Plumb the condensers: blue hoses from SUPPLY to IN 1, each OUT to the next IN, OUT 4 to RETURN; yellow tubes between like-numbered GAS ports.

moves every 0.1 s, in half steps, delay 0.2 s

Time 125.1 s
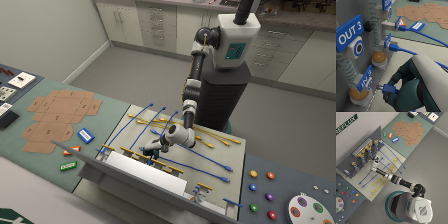C555 R470688308479583448407500538003t515534624i516558625m507545562r489544556l478542550e529668398

hold
hold
hold
Ri506472486
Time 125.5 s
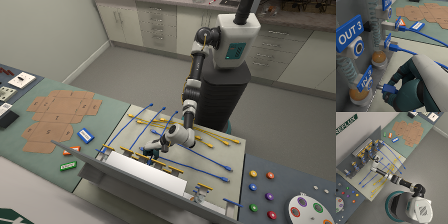C555 R470688308479583448407500538003t516534624i516558625m507545562r489544556l478542550e529668398

hold
hold
hold
hold
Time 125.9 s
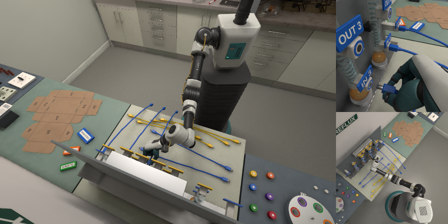C555 R470688308479583448407500538003t516534624i516558625m507545562r489544556l478542550e529668398

hold
hold
hold
hold
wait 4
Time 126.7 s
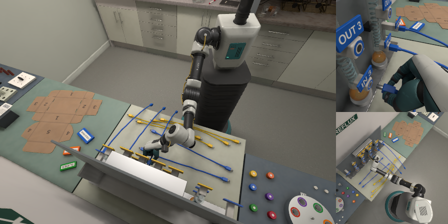C555 R470688308479583448407500538003t517534624i516558625m507545562r489544556l478542550e529668398

hold
Rt504528488
hold
hold
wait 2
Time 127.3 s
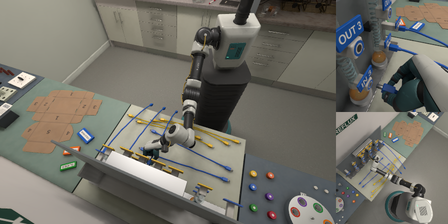C555 R470688308479583448407500538003t518534624i516558625m507545562r489544556l478542550e529668398

hold
Rt500528488
hold
hold
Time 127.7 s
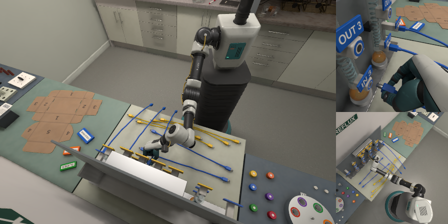C555 R470688308479583448407500538003t519534624i516558625m507545562r489544556l478542550e529668398

hold
hold
hold
hold
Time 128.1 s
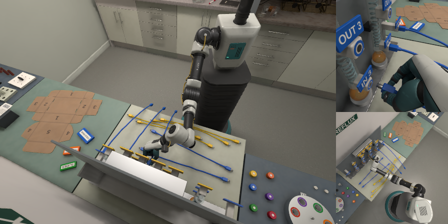C555 R470688308479583448407500538003t519534624i516558625m507545562r489544556l478542550e529668398

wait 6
R500498496
R498500490503500499500
R497500488
R497500488
R497498488
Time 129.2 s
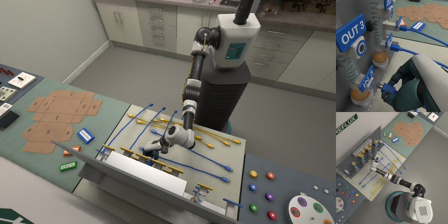C555 R469688307479583448407500538003t519534624i516558625m507545562r489544556l478542550e529667396

R498496490t499528488
hold
hold
hold
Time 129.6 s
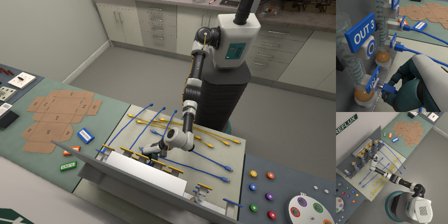C555 R468689304479583449407500538003t518534624i516558625m507545562r489544556l478542550e530663394

hold
hold
R502492496
R503488493
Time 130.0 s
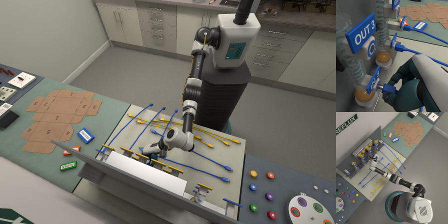C555 R468689304479583449407500538003t517534624i516558625m507545562r489544556l478542550e529663394

R503488488
R504490486
R505492485
R504492482
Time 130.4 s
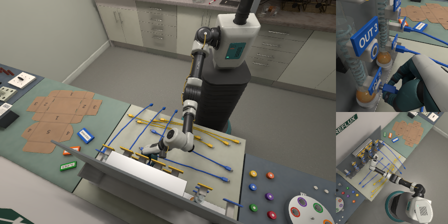C555 R468688303479583449407500538003t517534624i516558625m507545562r489544556l478542550e530661392

Rt504527489
hold
hold
R502494495t507529487i507467483
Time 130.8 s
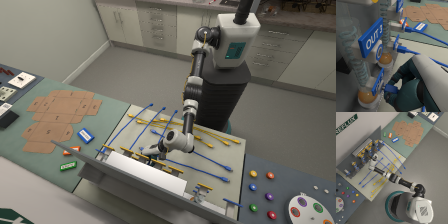C555 R468687302479584450408500539002t514535623i516559625m507545562r489544556l478542550e530658390

R501498498t505523491i505474488
R500498500t501508497i501491497
R502498501t499499500i500501500
R504500511493490501500t499497500i499503500
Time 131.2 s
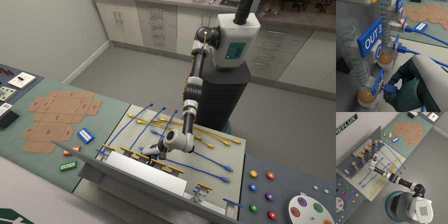C555 R468687302479584449408500538002t515535624i516559625m507545562r489544556l478542550e530659391

R509502524488482503500t500495500i500504500
R511504533484476506500t500496500
R513498534482476505500t501504501i501495500m499498512r501497511l501497509
R509498528488482503500t501504501i500495500
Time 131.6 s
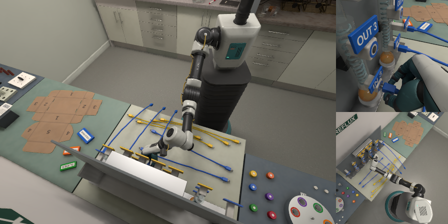C555 R469688303482581444405501532007t514532624i515563625m507545562r489544556l478542550e528667397

R508498517492488503500t501504500i500495500r500498508
R504496506t500503499i500497499
Rt501514495i502487495m500501498r500500498l500501499
R501496503t501505498i501493498m500501500r500500499l500501500
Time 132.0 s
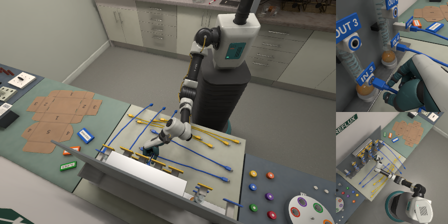C555 R470688309488575435402500518002t515534624i516559625m506543574r490540566l479539559e526678408

Rt502515494i503483493m500500498r500500498l501501499
R501492498t504527488i506472486m500500497r500500497l501500497
R501490494t504530485i506469483
R502490490m500500497r500500497l500500498
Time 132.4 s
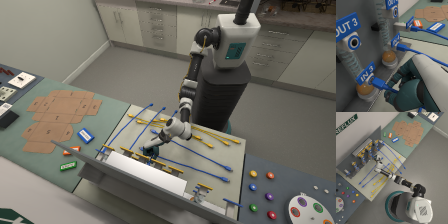C555 R470689309488574434402500518000t515537623i516557625m506544573r490540565l479540559e525678409

R503492484m500500497r500500497l500500498
R503494479m500500497l500501498
R502494475t504528487i506470484m500500497r500501497l501501498
R502492475t504527487i506470485m500500497l500501498
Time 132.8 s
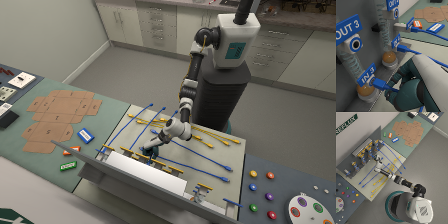C555 R470688308487575435402500519000t515539623i516557625m506544569r490540561l479540555e526677407

R502494475t504526488i506471486m500500497r500501498l500501498
R503496479t504525489i506472487m500500497r500501498
Rt503524489i505473487l500501498
Rt503523490i505475488m500501498r499501499
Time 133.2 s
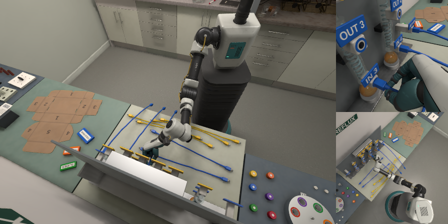C555 R470688306487575436402500519000t515539623i516557625m506544565r490541558l479541552e526675405

R503496479t503521491i505476489r499501499
R502496481t503520492i504477490
R503496493498498499500t502513495i503485494m500500502r500500502l500499501
R504496506500500500500t501499500i501499499m500499504r500499504l501498506
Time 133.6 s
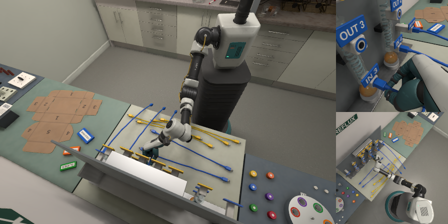C555 R470688306487575436402499519000t515538623i516557625m506545563r490542556l478542551e526675405

R507490510t500489501i499509500m500498509r500498508
R508480512t500487501i499511500m500499505r500499505l501498507
R512458518500496500500i498511500r500500502
R516444522500492500500t500495501i499504501m500500502r500500502l500500502
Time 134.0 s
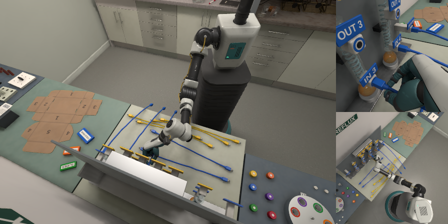C555 R470688307487576436402500519001t515536623i516560625m506544568r490541561l479540555e526677406

R527456518501476498500t500499500m500500502r500500502l500500501
R537482514501458498500i500498500m500500502r500500502
R541502511501448498500m500500502r500500502
R541510511501446498500m500500502
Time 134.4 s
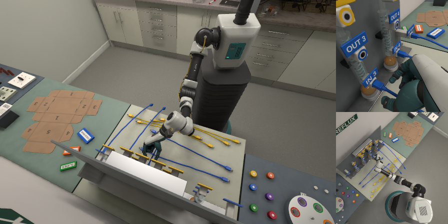C555 R474679310493576435401500511016t515525624i515569626m506543571r490541564l479539559e524678409

R537514510501452498500m500500502
R529516508500462500500
R519512506502474501500
R511508505502484501500
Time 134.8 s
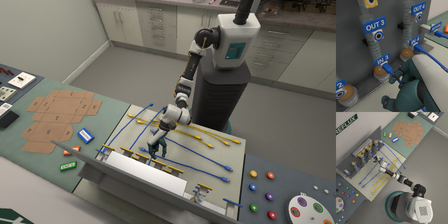C555 R483682313518576438403501474015t515526624i515568625m506543574r490540566l479539560e518683419

hold
R503498503
hold
hold
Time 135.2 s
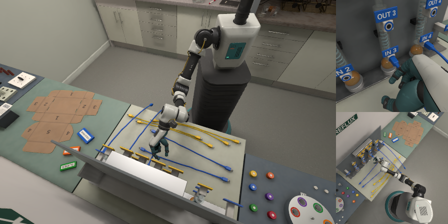C555 R486684313526577441408501461015t515526624i515568625m506543574r490540566l479539560e515683422

B500501501
B504508506
B509521516
R508496497500500500500 B515536526
B518546534
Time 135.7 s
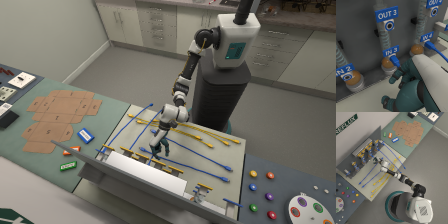C555 R487684313526577441408501461015t515526624i515568625m506543574r490540566l479539560e516683421

B521551538
B520549537
B517543531
B512531523
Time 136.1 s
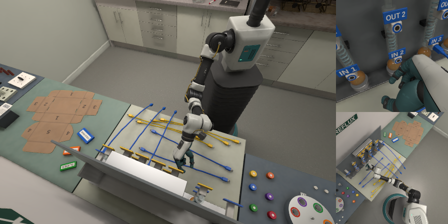C555 R522684295531577444412501452015t515526624i515568625m506543574r490540566l479539560e540684406

R491496509 B507516513
hold
hold
hold
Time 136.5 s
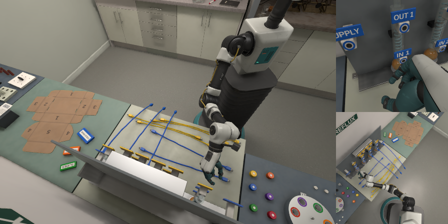C555 R549684285535577447416501446015t515526624i515568625m506543574r490540566l479539560e557683397

hold
hold
hold
hold
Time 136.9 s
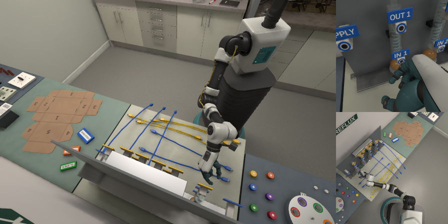C555 R546684285536577446416502446015t515526624i515568625m506543574r490540566l479539560e557683397

hold
hold
R501498503500498500500
R504502506500492500500
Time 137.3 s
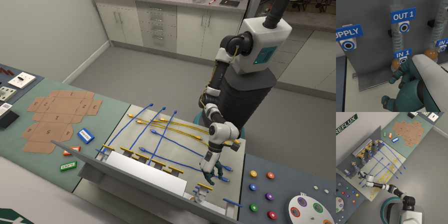C555 R547684285536577446416501446015t515526624i515568625m506543574r490540566l479539560e557683397

R505508513500482500500
R511520520499470502500
R515528524499460502500
R523538528500452500500
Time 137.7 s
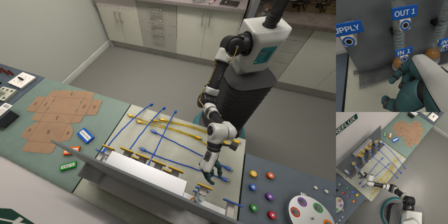C555 R548686286539577449420502441015t515526624i515568625m506543574r490540566l479539560e554684399

R524540530500450500500
R523536528498454499500
R518526523498464499500
R512514516498478499500
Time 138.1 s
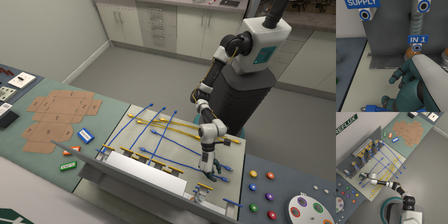C555 R552694292553577465443501418015t515526624i515568625m506543574r490540566l479539560e544683407

R509506510498488499500
hold
R503498503500498500500
hold
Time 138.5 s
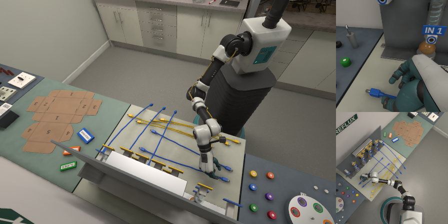C555 R555699295559576474460500408015t515526624i515568625m506543574r490540566l479539560e539681410

R502496501
R503498499
R513506495496498500500
R526516490492496499500
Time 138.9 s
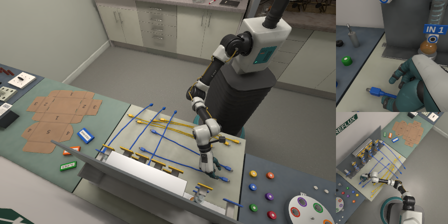C555 R555699296559576475461500408015t515526624i515568625m506543574r490540566l479539560e539681410

R538526484492496499500
R540530483494498499500
R527528488
R513524495498500499500
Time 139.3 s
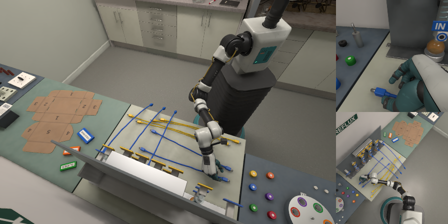C555 R560703293560575473463497407015t515526624i515568625m506543574r490540566l479539560e545684409

R504518500
R501514503t500499500
R501508503t500506499i501493498m500500499r500500499l500500499
R502504501t500503500i500495500m500501500r500499500l501500500
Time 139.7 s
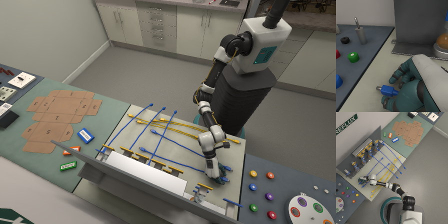C555 R564709291561574472463495407015t515526624i515568625m506543574r490540566l479539560e550686408

R504502502t499503501
R504500500t499502501i500499501m500500501
Rt498503500i500496500
Rt498504500i500495500r500501500
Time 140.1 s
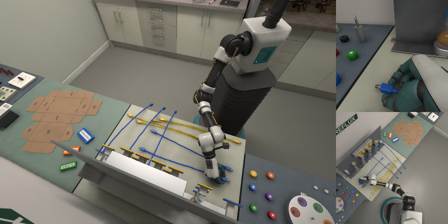C555 R563710291561574472463495407009t516529624i515563625m506544574r490540566l479539560e550687408

Rt498505500i500495500
Rt498502500i500499500
Rt499511496i502489496m500500498r500500499l500500499
R504496502t500522491i504478490m500500497r500500497l500500497
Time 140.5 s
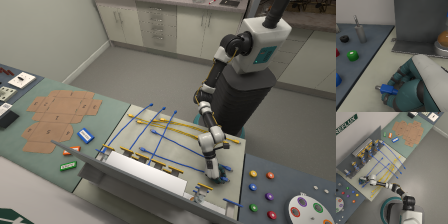C555 R564710291561574472463495407005t517531625i515560626m506544575r490540566l479539560e551687407

R504480502t502530487i506471486m500500497
R501458503t502525490i505476489m500500497r500500497l501500497
R499434502t501516495i503484494m500500497r500500497l501501497
R498420504499502502500t500512496i502488496m500500497r500500497
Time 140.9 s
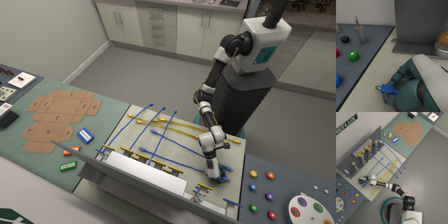C555 R564708291561574472463495407002t516533624i516558625m507544572r490540564l479539557e551687407

R496408505499504506500m500500497r500500497l500500498
R493402506499506508500t501512496m500500497r500500497l500500498
R489394506499506513500t501515495i503484494m500500497l500500498
R486392507498508514500t502518493i504481492m500500497r500501498l500501498
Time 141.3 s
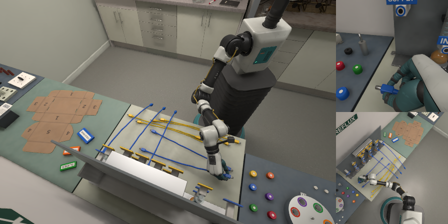C555 R563691291558576470461494408003t516533624i516559625m507544568r490540560l479540554e547684406

R485388504498508514500t502521492i504478490m500500497r500501498
R486392502498508514500t502524491i503476489l500501499
R484390502498508514500t503527489i503473487m500501498r499501499l500501499
R481392503500508515500t503519493i502481492
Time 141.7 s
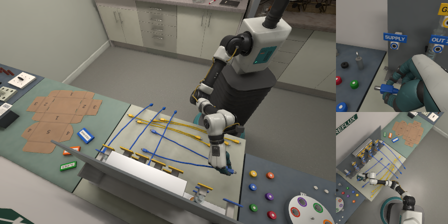C555 R559669292548581466456488411003t516533624i518558625m507544564r490541557l479541552e544679400

R481392503498508514500t502512496i502488495r500501499l500501499
R482392501497508516500i502488496r500501499
R482392501498508514500r500502499
R481394503498510514500t501514495i502486495
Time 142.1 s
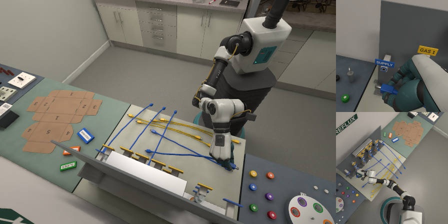C555 R554647291537585462452482414004t517532624i516558625m507545563r490542556l478542551e545670389

R485408504497510512500t501512496i502487495
R489428504498508510500t501514496i502486495
R494450504t501512497i502487496
R498470504498502504500
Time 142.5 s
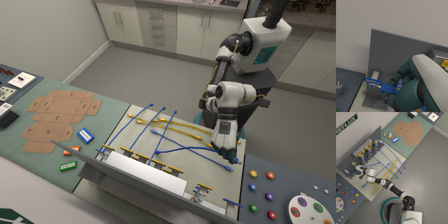C555 R550627291527587458448477418004t517533624i516558625m507545563r490543556l478542550e551660376

R500486504498502504500
R501492503
hold
hold
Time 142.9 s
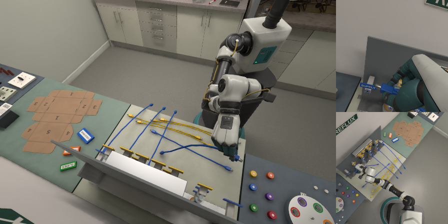C555 R549622292523587457448474419004t517532624i516558626m507545562r490543556l478542550e554656373

hold
R501478507498504504500
R500454511497508507500
R502428516496514514500
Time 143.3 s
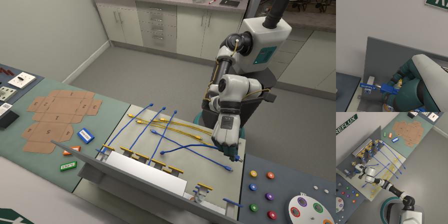C555 R549621292523587457447474419004t517532624i516558626m507545562r490543556l478542550e554655372

R503412523495518517500
R506412536493524521500t500514495i502486494
R508422547492528523500t501517494i503483493
R511446559493532521500t501520492i504480491
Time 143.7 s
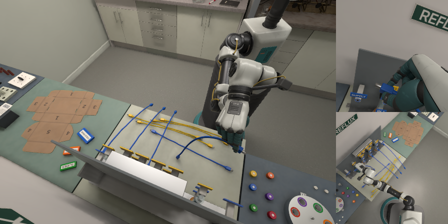C555 R548606295509587452442466426004t517532624i516558626m507545562r490543556l478542550e563648366

R511464568494534519500t501523491i504478490
R509486574495534517500t501525490i504475488
R508502582496536514500t502528488i502472485
R506522586498536510500
